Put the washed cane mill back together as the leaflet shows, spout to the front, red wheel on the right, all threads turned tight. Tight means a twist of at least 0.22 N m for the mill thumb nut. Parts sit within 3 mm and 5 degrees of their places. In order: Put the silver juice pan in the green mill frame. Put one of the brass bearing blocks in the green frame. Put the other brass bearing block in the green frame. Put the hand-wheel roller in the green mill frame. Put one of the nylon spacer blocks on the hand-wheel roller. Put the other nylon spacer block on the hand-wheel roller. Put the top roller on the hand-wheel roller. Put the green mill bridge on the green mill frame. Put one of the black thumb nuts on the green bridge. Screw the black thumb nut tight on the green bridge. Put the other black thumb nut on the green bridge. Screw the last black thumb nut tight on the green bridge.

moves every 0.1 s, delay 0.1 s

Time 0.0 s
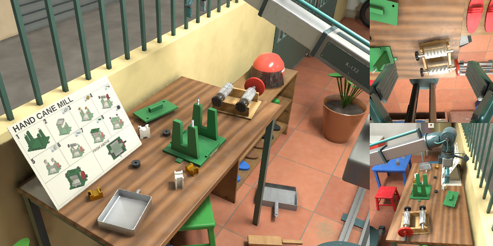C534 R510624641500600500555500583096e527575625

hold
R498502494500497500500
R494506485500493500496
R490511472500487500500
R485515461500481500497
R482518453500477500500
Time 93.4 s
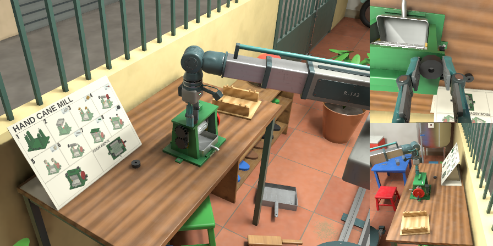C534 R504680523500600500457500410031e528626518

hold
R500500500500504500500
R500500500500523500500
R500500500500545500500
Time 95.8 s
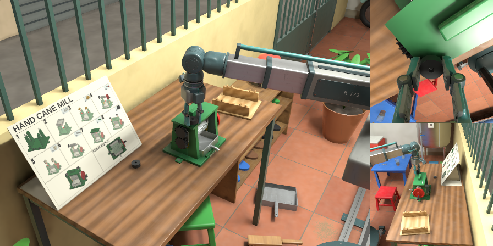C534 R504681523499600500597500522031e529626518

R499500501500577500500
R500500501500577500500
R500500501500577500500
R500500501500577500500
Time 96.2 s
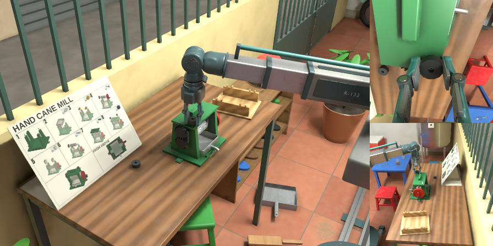C534 R504681523500600501583500444031e529626518

R500500501500577500500
R500500501500574500500
R500500501500555500500
hold
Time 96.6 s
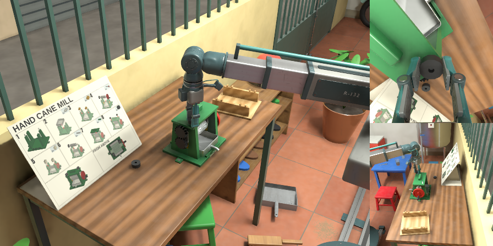C534 R504681523500600501520500402031e528627518

R500500500500514500500
hold
hold
hold
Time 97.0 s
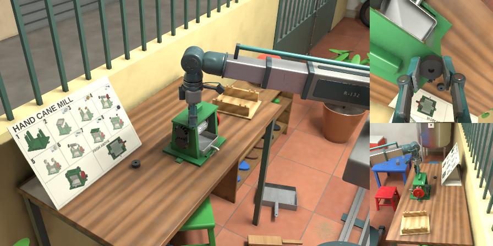C534 R504681523500600501508501400031e528627518

R500500501500500500510
R500500501500500500508
hold
R500500500
R500500499500496500500
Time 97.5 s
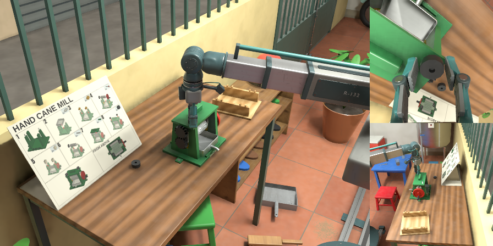C534 R504681523500600501508501400039e528627518

R500500499500477500500
R500500500500455500500
R500500500500437500500
R500500500500428500500
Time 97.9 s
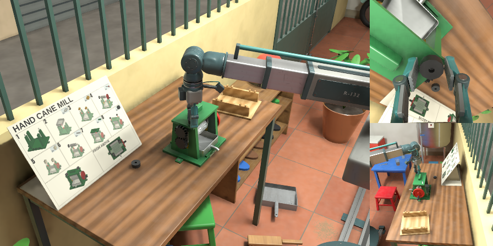C534 R504681523500600501534501406039e528627518

R500500500500425500500
R500500500500423500500
R500500500500423500500
R500500500500423500500
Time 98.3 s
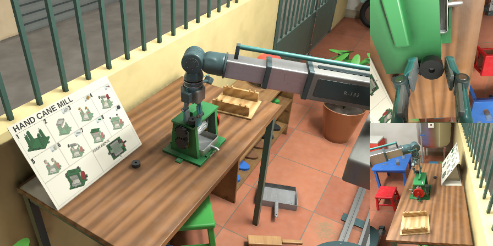C534 R504681523500600501591501458039e529627518

R500500500500423500500
R500500500500423500500
R500500500500423500500
R500500500500423500500
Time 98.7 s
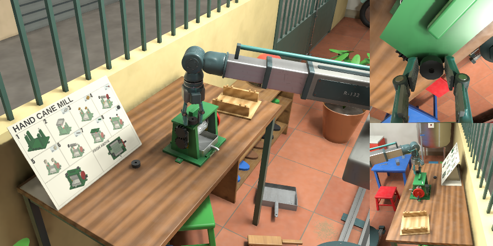C534 R504681523499600500592501538039e529627518

R500500500500423500500
R500500500500423500500
R500500500500423500500
R500500500500423500500
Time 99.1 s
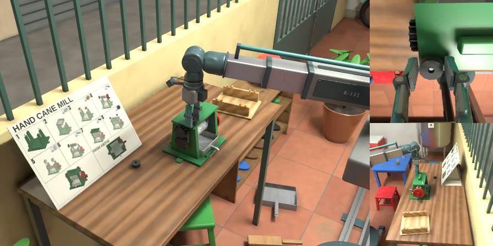C534 R504681523499600499535501594039e529627519

R500500500501423500500
R500500500501423500500
R500500500501423500500
R500500500500423500500
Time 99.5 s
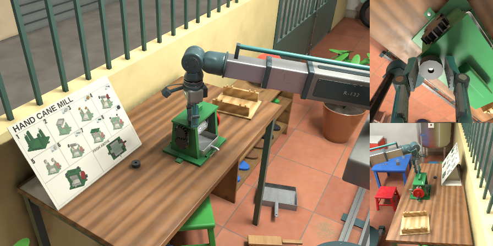C534 R504681523500600500455500589039e529627519

R500500500500423500500
R500500500500423500500
R500500500500423500500
R500500500500423500500
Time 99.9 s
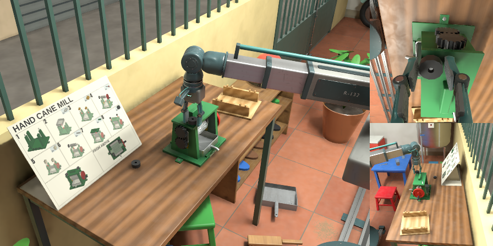C534 R504681523500600500404500528039e528627519

R500500500500423500500
R500500500500423500500
R500500500500423500500
R500500500500426500500
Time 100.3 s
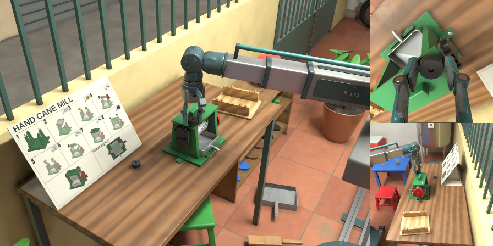C534 R504681523500600500414500448039e528627519

R500500500500445500500
hold
hold
R500500500500496500482
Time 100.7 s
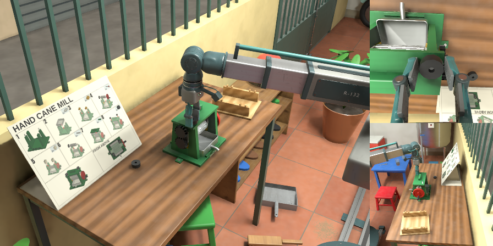C534 R504681523501600500455500411039e528627518

hold
hold
hold
hold
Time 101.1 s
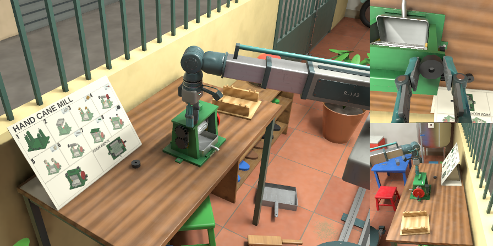C534 R504681523501600500457500410032e528627518

hold
R500500500500504500500
R500500500500523500500
R500500500500545500500
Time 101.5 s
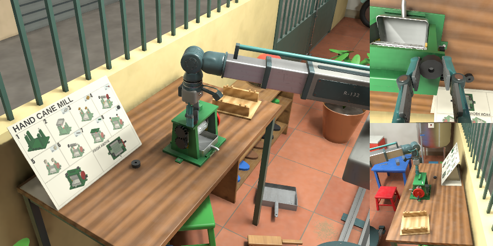C534 R504681523500600500455500410031e528627518

R500500500500563500500
R500500500500572500500
R500500500500575500500
R500500500500576500500
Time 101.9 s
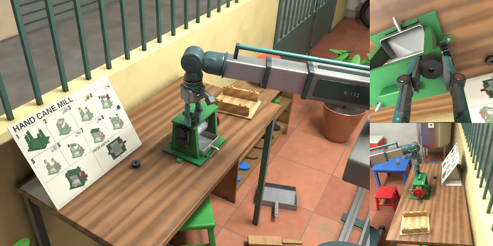C534 R504681523500600500411500454031e528627519

R500500500500577500500
R500500500500577500500
R500500500500577500500
R500500500500577500500
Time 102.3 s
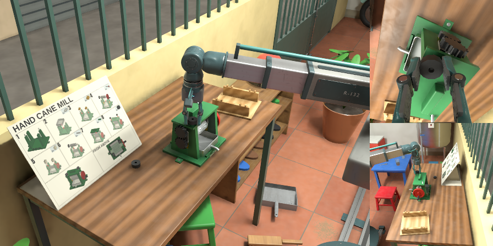C534 R504681523500600500406500534031e529627519

R499500500500577500500
R499500500500577500500
R499500500500577500500
R499500500500577500500
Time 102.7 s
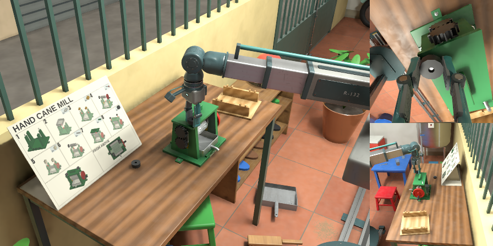C534 R504681523500600500460500592031e529627519

R499500500500578500500
R499500500500578500500
R499500500500577500500
R499500500500577500500
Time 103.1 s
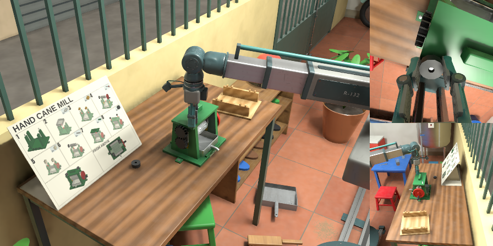C534 R504681523500600500541500591031e529627518

R499500501500577500500
R499500501500577500500
R499500501500577500500
R499500501500577500500
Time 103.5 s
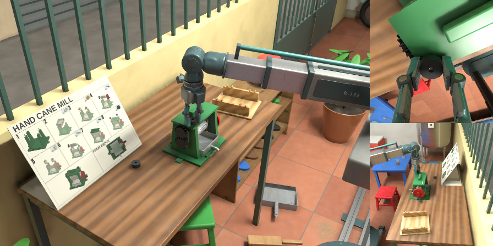C534 R504681523500600500595500533031e529627518

R499500501500577500500
R500500501500577500500
R500500501500578500500
R500500501500578500500
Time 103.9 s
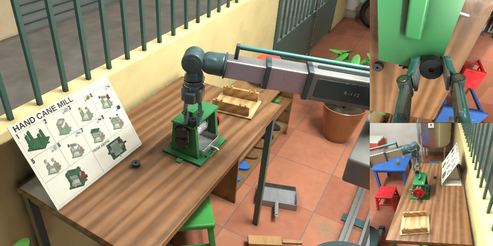C534 R504681523500600500588500453031e529627518

R500500501500578500500
R500500501500573500500
R500500501500554500500
R500500501500532500500
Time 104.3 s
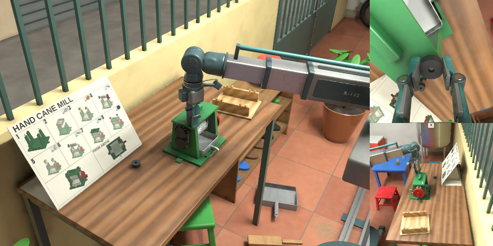C534 R504681523500600500527500404031e528627518

hold
hold
hold
hold
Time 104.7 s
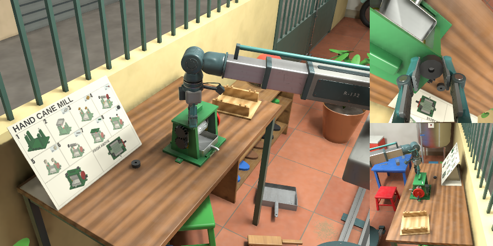C534 R504681523500600500508500400031e528627518

R500500500500500500510
R500500500500500500507
hold
hold
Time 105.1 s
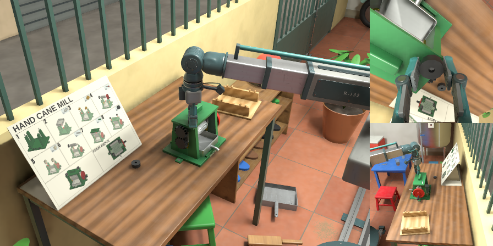C534 R504681523500600500507500400039e528627518

R500500500500496500500
R500500500500477500500
R500500500500454500500
R500500500500436500500
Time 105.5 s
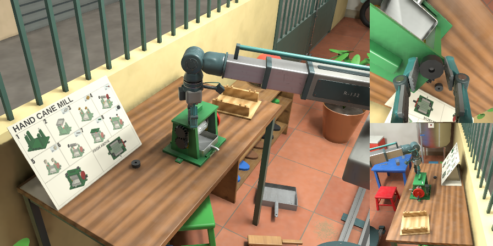C534 R504681523500600500525500403039e528627518

R500500500500427500500
R500500500500425500500
R500500500500424500500
R500500500500423500500
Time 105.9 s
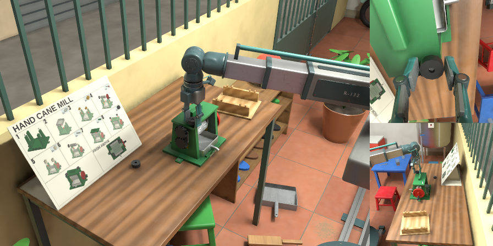C534 R504681523500600500586501449038e529627518

R500500500500423500500
R500500500500423500500
R500500500500423500500
R500500500500423500500
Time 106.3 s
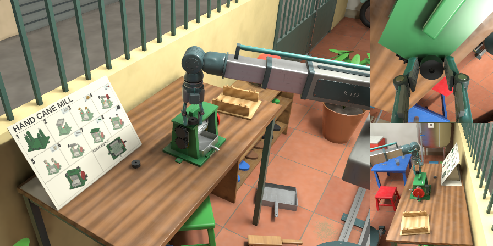C534 R504681523499600500596501529038e529627518

R500500500500423500500
R500500500500423500500
R500500500500423500500
R500500500500423500500
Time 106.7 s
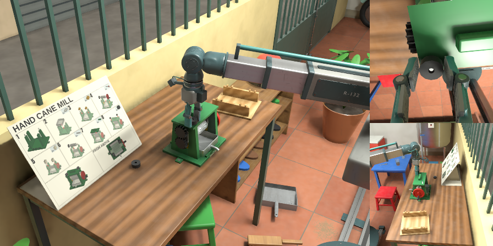C534 R504681523500600499544501590038e529627519

R500500500500423500500
R500500500500423500500
R500500500500423500500
R500500500500423500500
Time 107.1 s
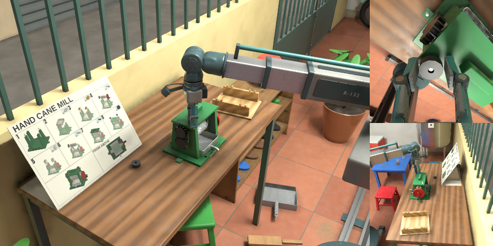C534 R504681523500600499464501593038e528627519

R500500500500423500500
R500500500500423500500
R500500500500423500500
R500500500500423501500
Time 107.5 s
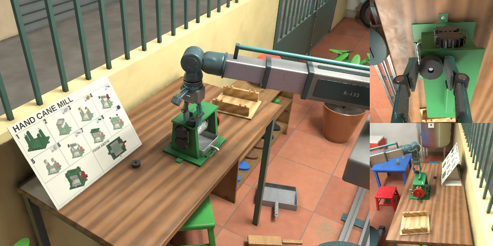C534 R504681523501600499407501537038e528627519

R500500500500423501500
R500500500500423500500
R500500500500423500500
R500500500500423500500
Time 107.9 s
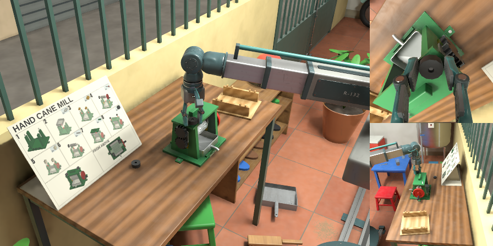C534 R504681523501600500410500457038e528627519

R500500500500426500500
R500500500500445500500
hold
hold
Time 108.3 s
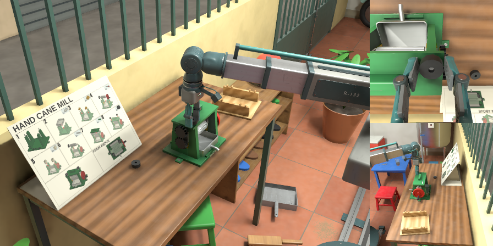C534 R504681523501600500454500411038e528627518

R500500500500496500482
hold
hold
hold
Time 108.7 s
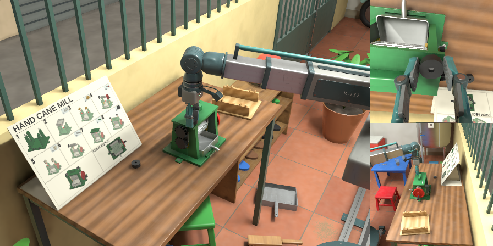C534 R504681523501600500457500410033e528627518

hold
hold
R501500500500504500500
R501500500500523500500
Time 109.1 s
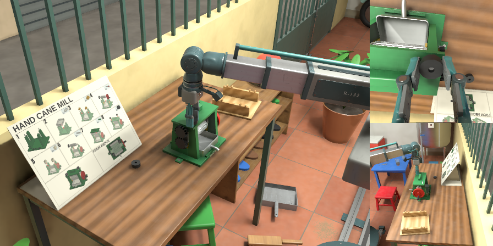C534 R504681523501600500457500410032e528627518

R501500500500545500500
R500500500500563500500
R500500500500572500500
R500500500500575500500
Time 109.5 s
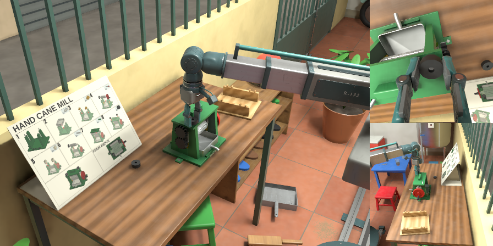C534 R504681523501600500416500446032e528627519

R500500500500577500500
R500500500500577500500
R500500499500577500500
R500500499500577500500
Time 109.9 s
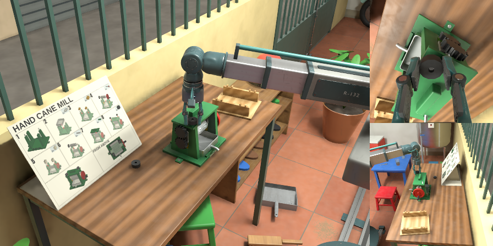C534 R504681523500600499403500524032e528627519

R500500499500577500500
R499500500500577500500
R499500500500577500500
R499500500500577500500
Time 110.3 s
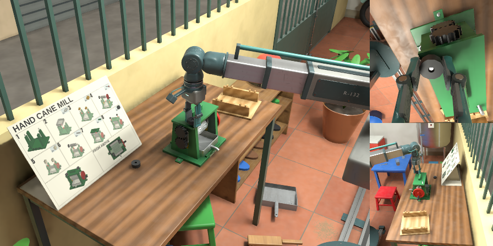C534 R504681523500600499451500587032e529627519

R499500500500577500500
R499500500500577500500
R499500500500577500500
R499500500500577500500
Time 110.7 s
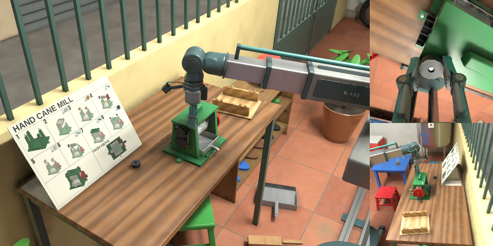C534 R504681523499600500531500595032e529627518

R499500500500578500500
R499500501500578500500
R499500501500577500500
R499500501500577500500
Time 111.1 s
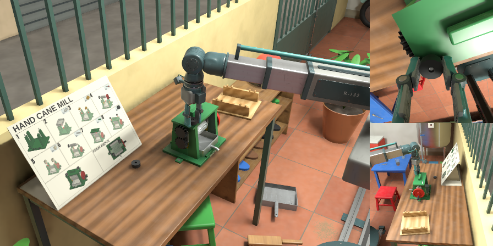C534 R504681523499600500591501542032e529627518

R499500501500577500500
R499500501500577500500
R500500501500577500500
R500500501500577500500
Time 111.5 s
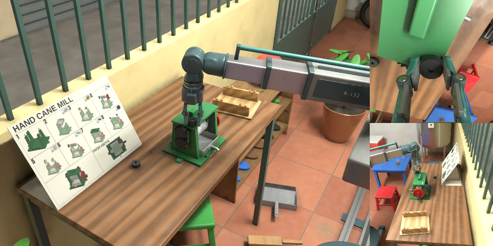C534 R504681523500600501593501462032e529627518

R500500501500577500500
R500500501500578500500
R500500501500574500500
R500500501500555500500
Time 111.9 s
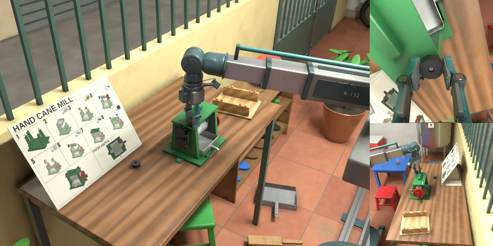C534 R504681523500600501535501406032e528627518

hold
hold
hold
hold
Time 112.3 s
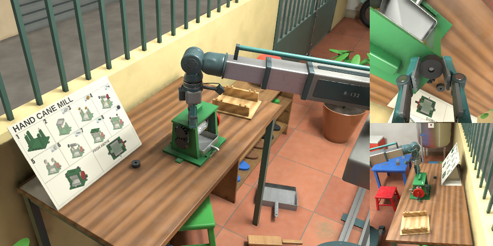C534 R504681523500600501509501400032e528627518

hold
R501500500500500500510
R501500500500500500506
hold
R500500500
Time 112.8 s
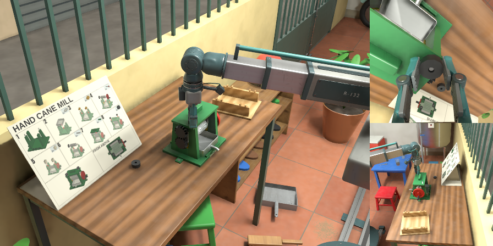C534 R504681523500600501508501400038e528627518

R500500500500497500500
R499500500500478500500
R500500500500457500500
R500500500500440500500
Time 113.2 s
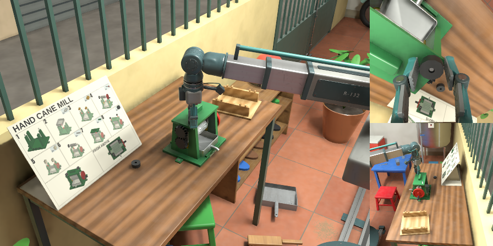C534 R504681523500600501518501402039e528627518

R500500500500431500500
R500500500500428500500
R500500500500427500500
R500500500500427500500
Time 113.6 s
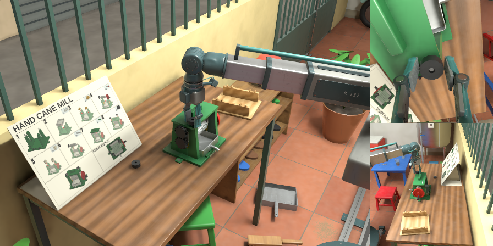C534 R504681523500600501578501438038e529627518

R500500500500427500500
R500500500500426500500
R500500500500426500500
R500500500500426499500
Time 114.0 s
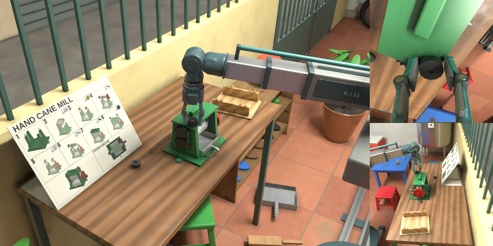C534 R504681523499600500599501511038e529627518

R500500500500427499500
R500500500500427500500
R500500500500427500500
R500500500500426500500
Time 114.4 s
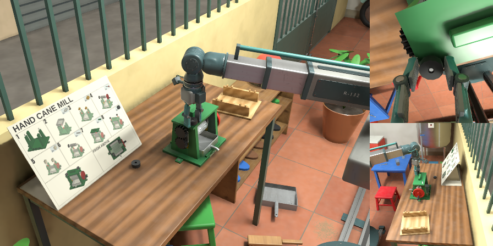C534 R504681523500600500562500578038e529627519

R500500500500426500500
R500500500500426500500
R500500500500430500500
R500500500500448500500
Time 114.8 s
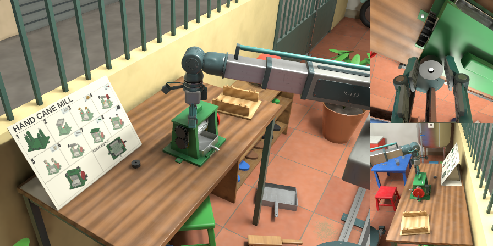C534 R504681523500600500489500599038e529627519

hold
hold
R500500500500496500482
hold
